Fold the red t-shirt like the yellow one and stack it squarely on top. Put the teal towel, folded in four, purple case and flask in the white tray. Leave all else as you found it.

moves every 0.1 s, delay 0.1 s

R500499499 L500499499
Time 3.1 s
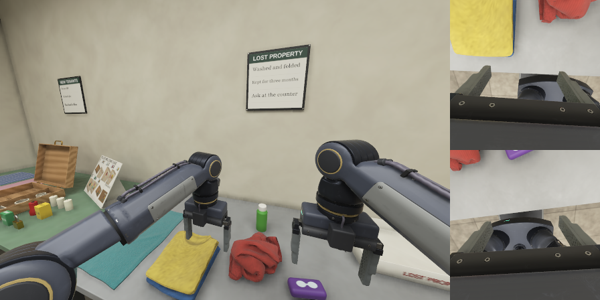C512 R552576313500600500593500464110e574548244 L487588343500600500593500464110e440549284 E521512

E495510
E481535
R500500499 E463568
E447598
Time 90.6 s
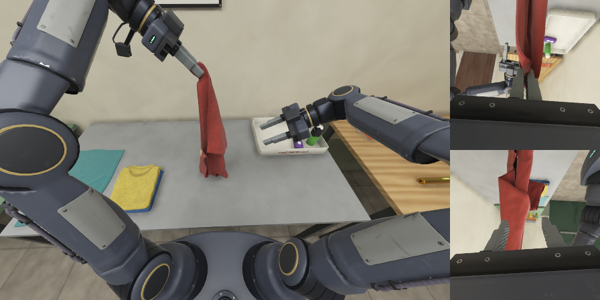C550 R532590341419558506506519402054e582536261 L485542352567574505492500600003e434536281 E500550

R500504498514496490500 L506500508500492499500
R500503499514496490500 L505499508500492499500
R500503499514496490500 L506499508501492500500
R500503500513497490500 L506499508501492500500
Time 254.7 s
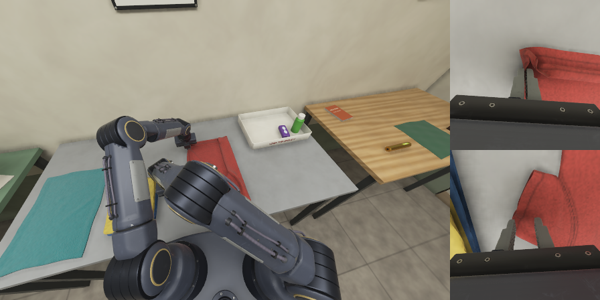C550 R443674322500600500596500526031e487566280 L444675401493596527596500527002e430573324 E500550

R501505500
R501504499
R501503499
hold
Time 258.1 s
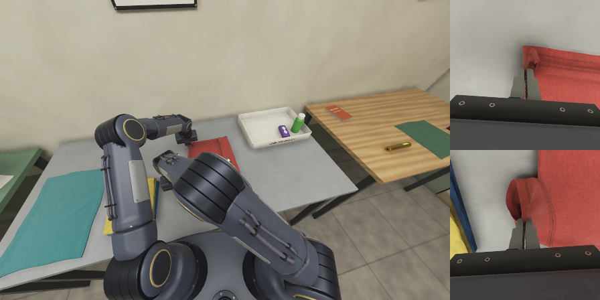C550 R452661324500600500596500527003e496555278 L447669402492596527596500527002e432570323 E500550

R522482506 L510491502
R523485505 L510493502
R524487505 L510494502
R524489505 L511495502
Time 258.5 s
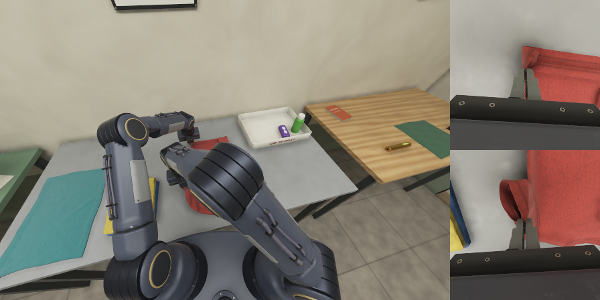C550 R461654327500600500596500527003e503549278 L450666403492596526596500527002e434570323 E500550

R525490506 L512495502
R526492507 L511496502
R527494507 L511497502
R527496506 L512498502
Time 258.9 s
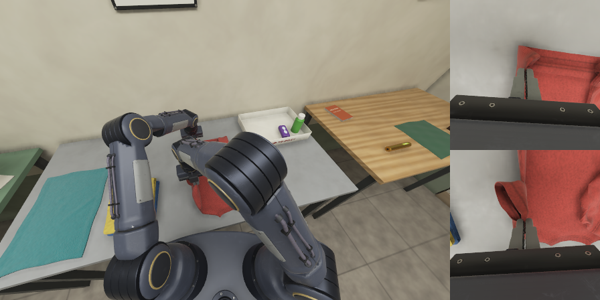C550 R471650330500600500596500527003e510545279 L455664404492596527596501527002e436570324 E500550

R527499506 L512499502
R526501506 L511500502
R527503507 L512501502
R527503506501500500500 L512501502
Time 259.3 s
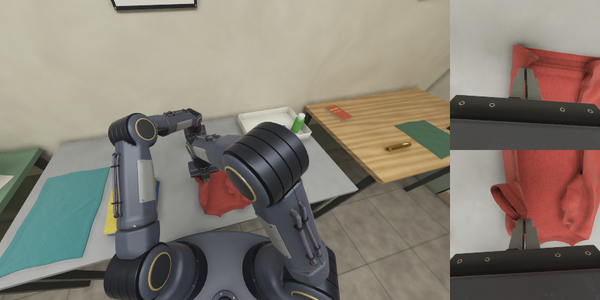C550 R482650333500600500596500527003e516543281 L459664405492596527596500527002e439572325 E500550

R526505506 L511502502
R524506506 L510502502e503508504
R524510506 L511504501
R523513505e504503510 L510505502
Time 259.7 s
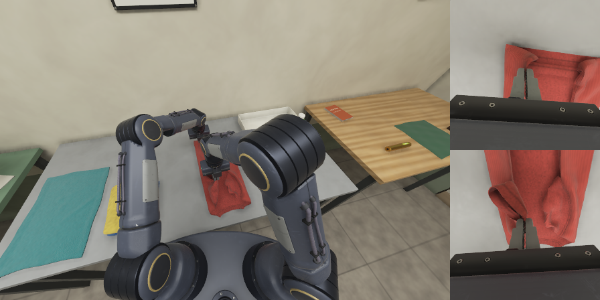C550 R492653336500600500596500527003e520542284 L464665406492596526596500527002e441574326 E500550

R522516505e502504512 L509506502
R519518504e501506514 L508507501
R515520503e500508515 L507509500
R512521502e498509516 L505509501
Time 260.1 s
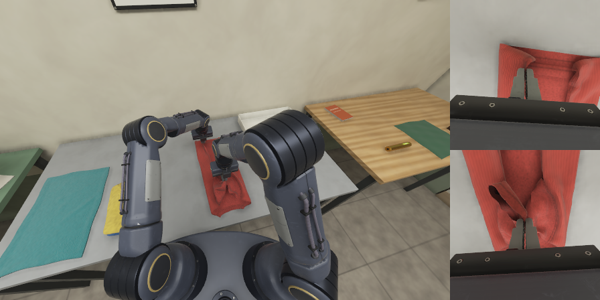C550 R501660338500600500596500527003e521544289 L467669407492596526596501527002e444576328 E500550

R509520502e497509515 L503508500
R506519501 L503508500
R504514500 L502506499
R502508499 L501503499
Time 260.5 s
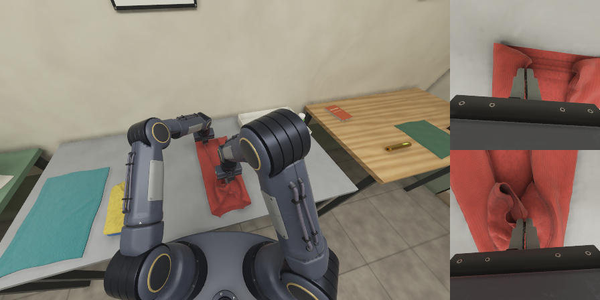C550 R504669339500600500596500527003e520548294 L469673408492596526596500527002e445579329 E500550

R501503499
hold
hold
R502500500500500500510 L501499499500500500510
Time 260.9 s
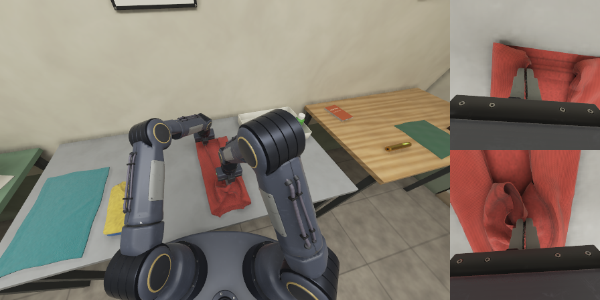C550 R505670339500600500596500527003e519548295 L469673408492596527596501527002e445579329 E500550

R504500500500500500522 L502499500500500500520
R505499501 L503499500
R505499501 L503500500
L502499499
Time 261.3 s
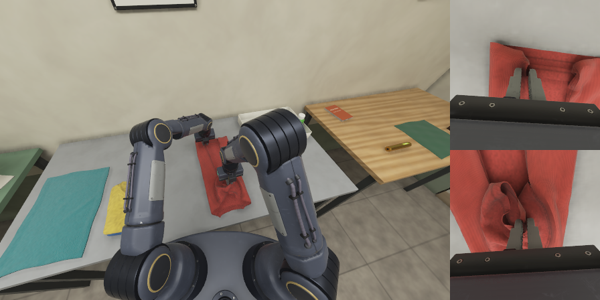C550 R506670339500600500596500527022e520548295 L470673408492596526596500527023e446579329 E500550

L501499499
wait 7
R501499499 L501499499
L502499500
R502499500 L504499500
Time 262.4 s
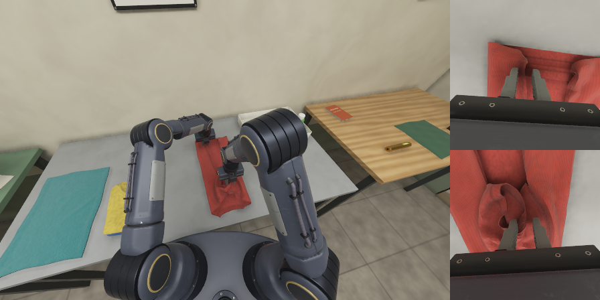C550 R506670339500600500596500527025e521548295 L470673408492596526596500527022e446579330 E500550

R502499500 L506498500
R503497500 L507497501
R505496500 L507496501
R506495500 L505495500500501499500
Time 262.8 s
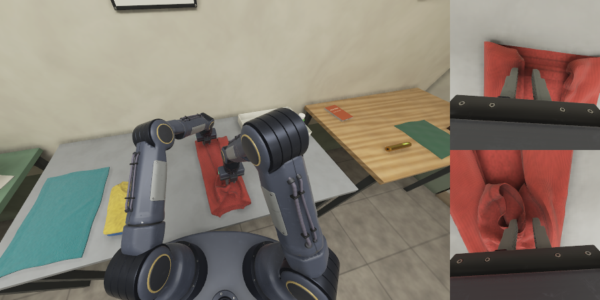C550 R507670340500600500596500527025e522547295 L472673409492596526596501527022e448580330 E500550

R507493500 L503493500
R508489501 L500488499
R509484501 L500482497
R511477501 L498473494
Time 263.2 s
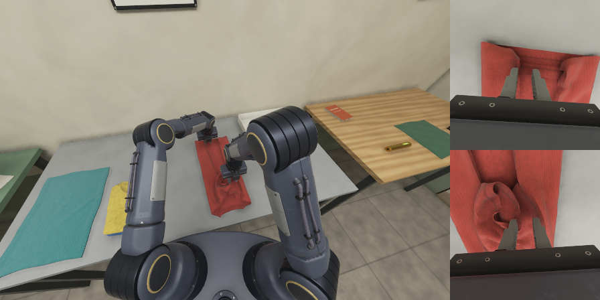C550 R510666340500600500596500527025e525545293 L473669409493596526597500526022e447578329 E500550

R513472500 L497468492
R514473500 L496468490
R513477500499500500500 L496472488498500500503
R513480500 L495477485496500499500
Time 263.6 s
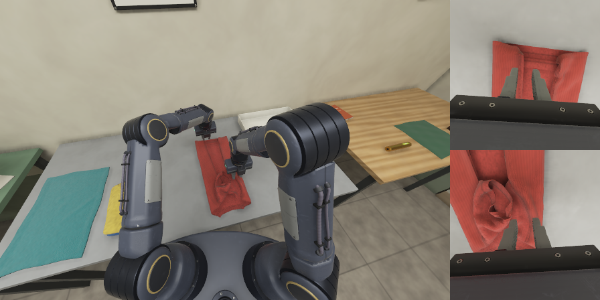C550 R516656341500600500596500527025e532540288 L472657406493596526597500526022e444569324 E500550

R513482500500500500503 L495479481495500499500
R513483498 L494480476495500499500
R514484498500500500504 L494480472495500499505
R514484498 L494481467495500499500
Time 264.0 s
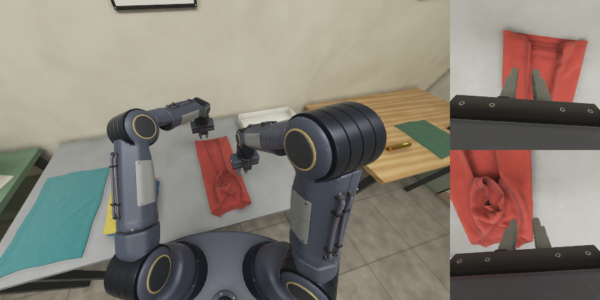C550 R521648341500600500596500527029e538537284 L469648397495598520597500526022e440562318 E500550

R514485497 L494482463495500498506
R514486496 L493483458494500498500e482480477
R514487496 L493484455494500499500e482481475
R515488497 L492485451494500499500
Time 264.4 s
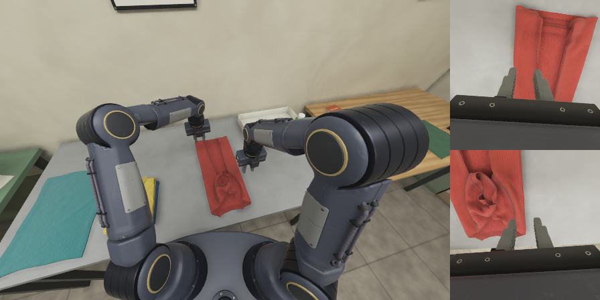C550 R527642340500600500596500527029e543535280 L467641381497599513597500526028e433553308 E500550

R515489496500500500504 L492487447495500499503
R515491495 L492488443495499499500
R515492495 L492490442494500499500
R513494495 L493492448495500498500
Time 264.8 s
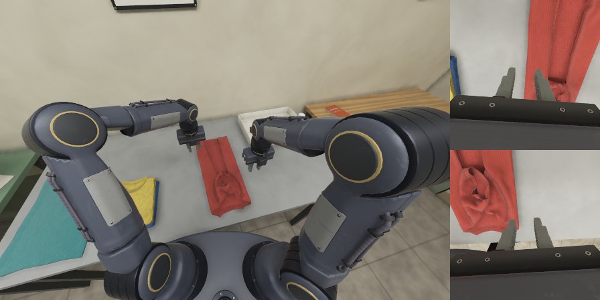C550 R533638339500600500596500527033e549533276 L463636360498600506596500526031e427543293 E500550

R511496496 L493495456496500499500
R508497497 L495497469497500499500
R505498498 L497498480
L499499490
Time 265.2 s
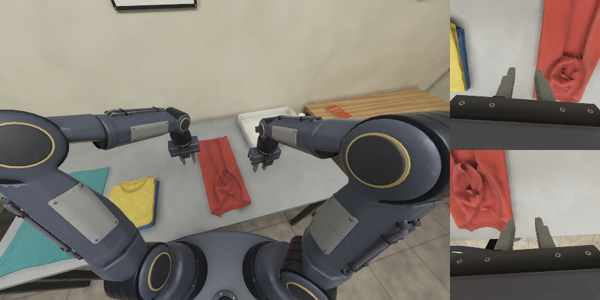C550 R537636338500600500596500527033e551533275 L461634344500600501597499526031e424539283 E500550

L500499496499500500500
hold
hold
hold
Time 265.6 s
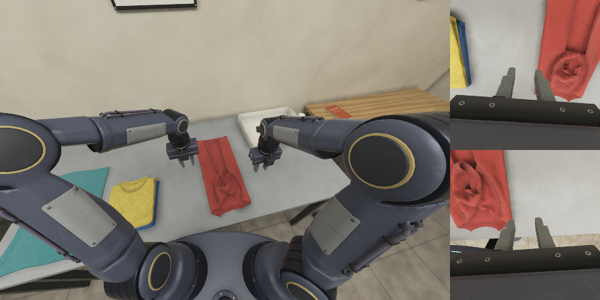C550 R537637337500600500596500527033e551533275 L460634342500600500597500526031e424539283 E500550

hold
L500500500
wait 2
R500499498
hold
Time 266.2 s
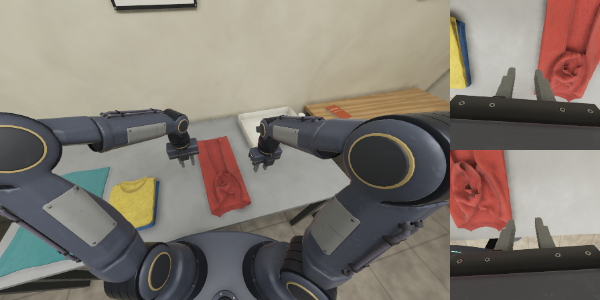C550 R537637337500600500596500527033e551533275 L460634342500600500597500526031e424539283 E500550

hold
R496502499
R491504499e489501503
R482508499
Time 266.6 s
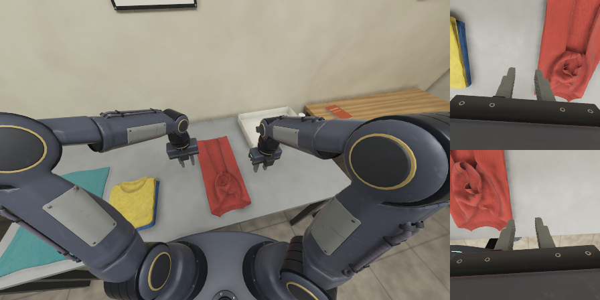C550 R536637337500600500596500527033e549533275 L460634342500600500597500526031e424539283 E500550

R475511498
R468515497
R464518497
R463520498
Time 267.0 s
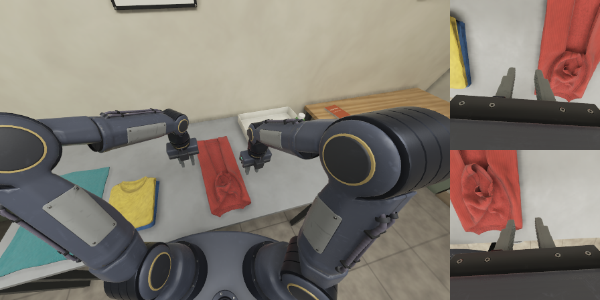C550 R525643337500600500596500527033e540535279 L460634342500600500597500526031e424539283 E500550

R464520497
R464520497
R464520497501500500497
R468519498
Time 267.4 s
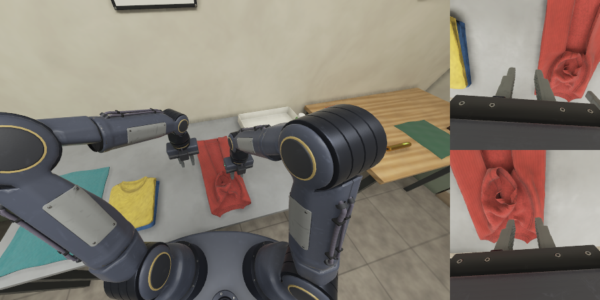C550 R509652336500600500596500527033e528539284 L460634342500600500597500526031e424539283 E500550

R474517497
R482512498500500501496
R489507498
R495503499
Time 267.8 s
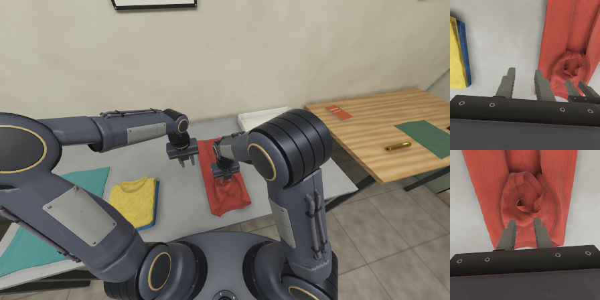C550 R499658335500600500596500526029e521542286 L461634342500600500597500526031e424539283 E500550

hold
hold
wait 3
R502499499
hold
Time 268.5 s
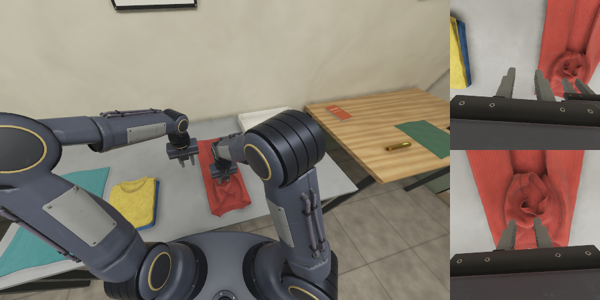C550 R498659335500600500596500527029e521543287 L460634342500600500597500526031e424539283 E500550

hold
hold
R500501500
R500503501
R500507502
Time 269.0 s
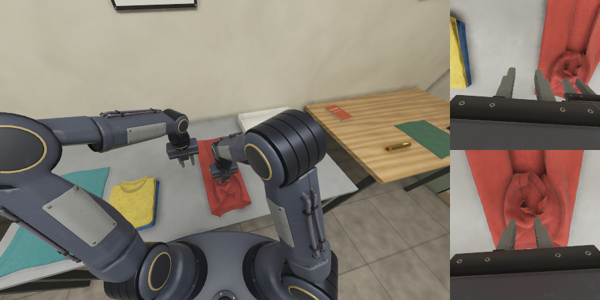C550 R499659336500600500596500527029e521543287 L460634342500600500597500526031e424539283 E500550

R500510502500500500504
R499512503
R499512502
R500512501
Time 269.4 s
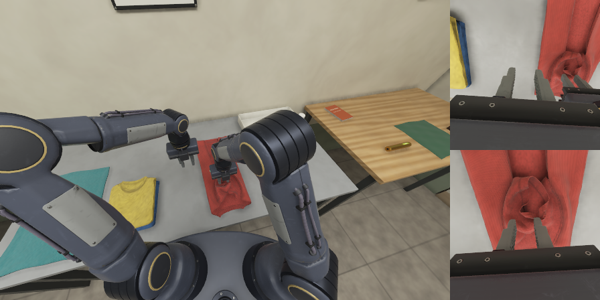C550 R498663337500600500596500527029e519546291 L460634342500600500597500526031e424539283 E500550

R500511500
R500510500
R501510499
R501508499
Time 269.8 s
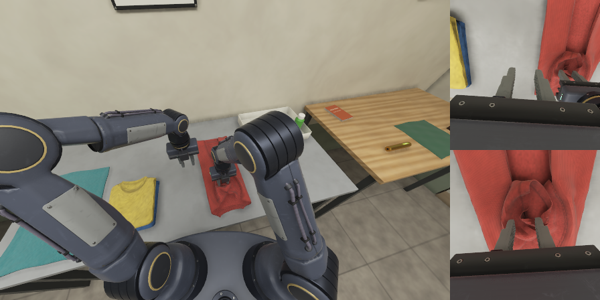C550 R498668337500600500596500527033e517548293 L461634342500600500597500526031e424539283 E500550

R501507499
R500506500
R500504499
R501502499
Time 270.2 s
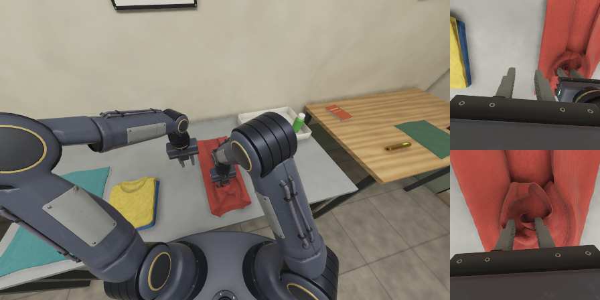C550 R498672338500600500596500526033e516550295 L460634342500600500597500526031e424539283 E500550

R501501499
hold
hold
hold
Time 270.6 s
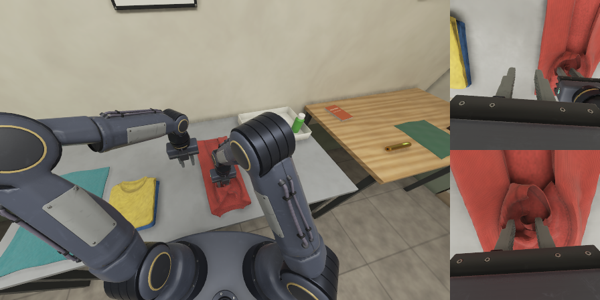C550 R498672337500600500596500527033e516550295 L460634342500600500597500526031e424539283 E500550

hold
R502499499500500500495
R503499499500500500490
R503500500
R503500500500500500490
R503499500500500500493
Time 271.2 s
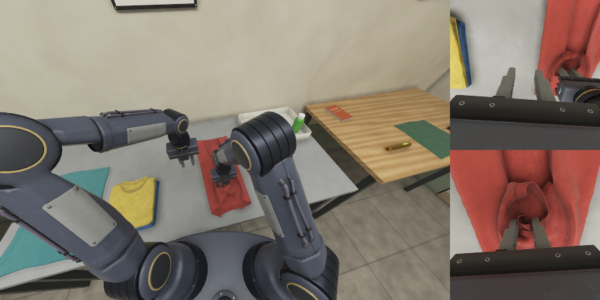C550 R499672338500600500596500527023e517550296 L460634342500600500597500526031e424539283 E500550

R503499500500500500490
R503500500
R503500500500500500495
R504499500
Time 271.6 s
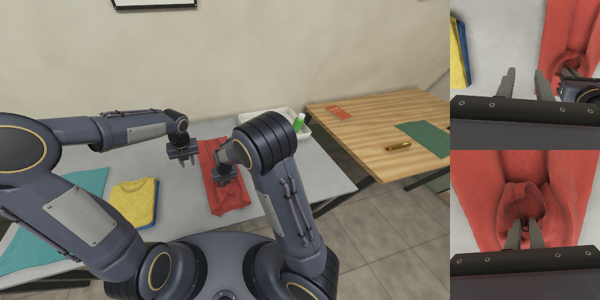C550 R500672338500600500596500527006e517550296 L460634342500600500597500526031e424539283 E500550

R504499500500500500495
hold
R502499500
R502499500
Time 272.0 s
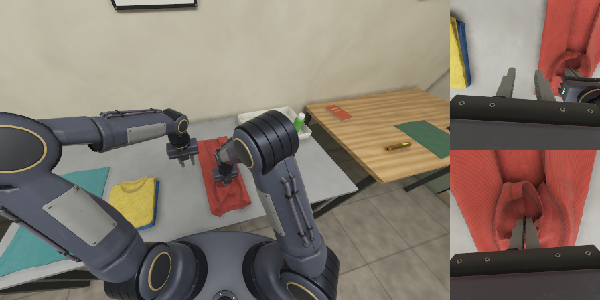C550 R501672338500600500596500527003e518550296 L461634342500600500597500526031e424539283 E500550

hold
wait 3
R501498499
R502497498
R503495498
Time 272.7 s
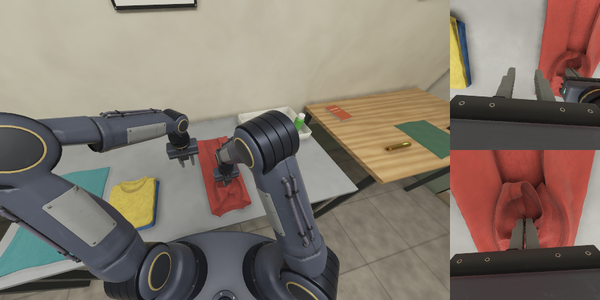C550 R501672338500600500596500527003e518549296 L461634342500600500597500526031e424539283 E500550

R503492499e501496495
R505491499e502495494
R506491498501500500500
R507493498
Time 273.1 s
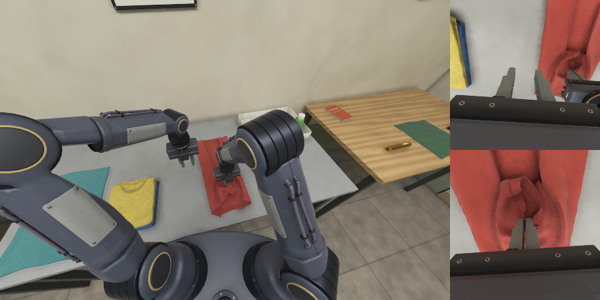C550 R503669338500600500596500526003e520547294 L461634342500600500597500526031e424539283 E500550

R508495499
R509497500
R509499500
R510500499
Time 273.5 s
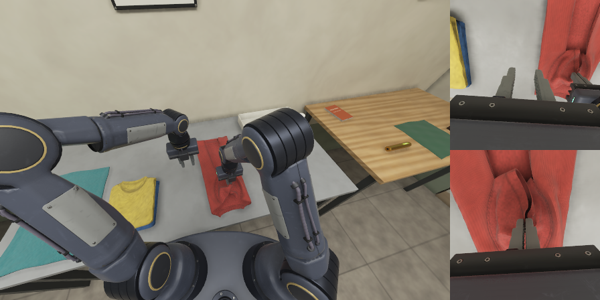C550 R506667338500600500596500527003e522546293 L460634342500600500597500526031e424539283 E500550

R511501499
R510501500
R508501500
R506501500
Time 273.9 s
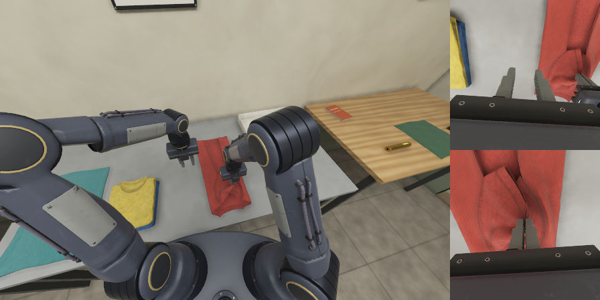C550 R510668338500600500596500527003e524545294 L460634342500600500597500526031e424539283 E500550

R504501500
hold
R501500499
R501499499
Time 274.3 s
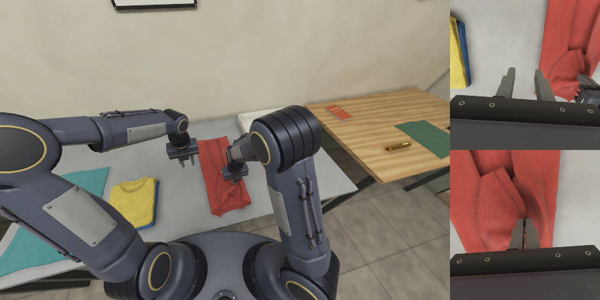C550 R511668338500600500596500527003e524546295 L460634342500600500597500526031e424539283 E500550

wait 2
R501502499
R502504499
R503505499500500501500
R503505499
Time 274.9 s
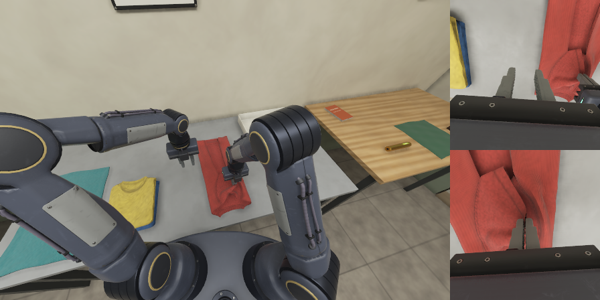C550 R512669338500600501596500527003e525546296 L460634342500600500597500526031e424539283 E500550

R502503499
hold
hold
R501500500500500500510
R502500500500500500520
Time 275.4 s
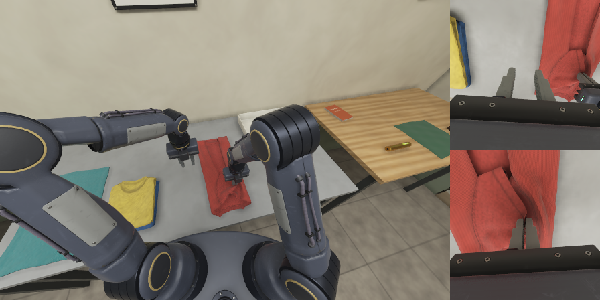C550 R512670338499600500596500527003e525547296 L460634342500600500597500526031e424539283 E500550

R503500500
R503499499
R502499499
R501499499500500500497
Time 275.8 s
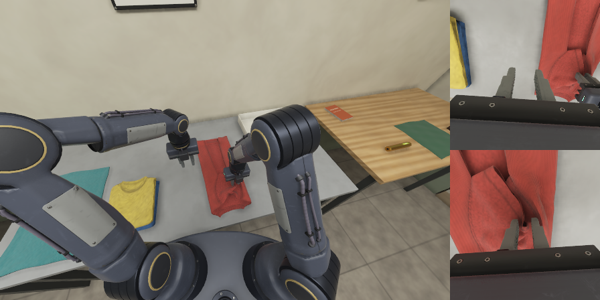C550 R513671338499600500596501526023e526547297 L460634342500600500597500526031e424539283 E500550

R501499500500500500490
R501499500500500500490
hold
R500500499500500500510
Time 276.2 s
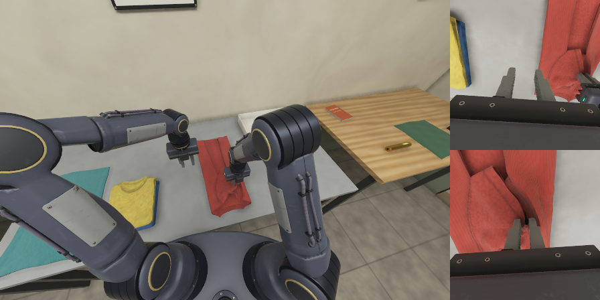C550 R513671339500600500596500526013e526547297 L460634342500600500597500526031e424539283 E500550

hold
hold
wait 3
R501499499
R501497499 L501499498
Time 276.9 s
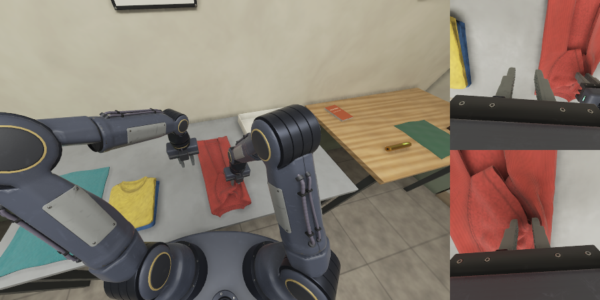C550 R513671339500600500596500526023e526547297 L460634342500600500597500526031e424539283 E500550

R502495499
R503492500 L502499499
R504489501 L502499499500500501500
R505486502500498499500 L501499500500502501500
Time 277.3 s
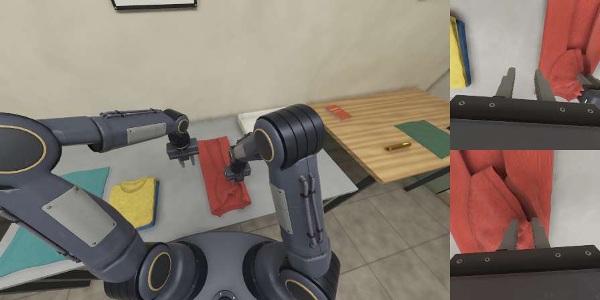C550 R514668339499600500596500526023e527545295 L461634342500600500597500526031e424539283 E500550

R507483504500496499500 L499499501500505500500
R510475510500492500500 L496500504500509500500
R515469518500489500500 L493499507500513500503
R516468522500487500500 L491499509500516500500
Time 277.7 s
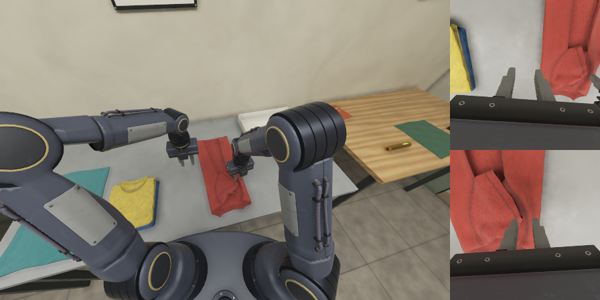C550 R518658344500600500593500537023e533542292 L459634344500600500599500514031e424540284 E500550

R515470523500487500503 L491499509501516500500
R514474522500486500500 L492499509501516500500
R514477521500484500506 L492499508500516500500
R513479520500484500500 L493500507500516500500
